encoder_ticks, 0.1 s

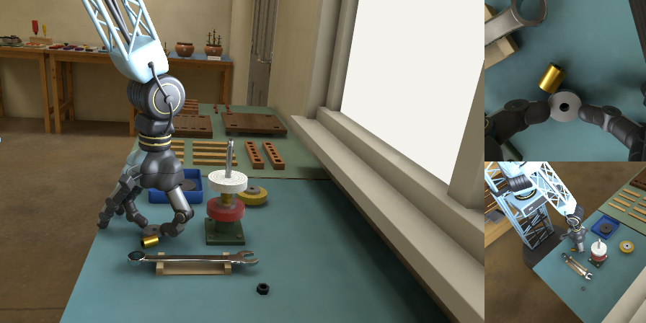R joints 27 33 30 128 -37 27 -118, 554 -11 16, -1 0 -100, -87 49 1, 32, tips 0 -30 158, 30 103 173, 0 26 160, -30 108 170. Torso joints 471. Camera 617 -749 441, 14 93 -34, 99 -12 8
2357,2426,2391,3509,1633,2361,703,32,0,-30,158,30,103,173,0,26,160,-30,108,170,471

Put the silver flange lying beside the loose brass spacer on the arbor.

2384,2397,2426,3508,1662,2390,678,17,0,-21,154,30,98,175,0,12,154,-30,107,170,472
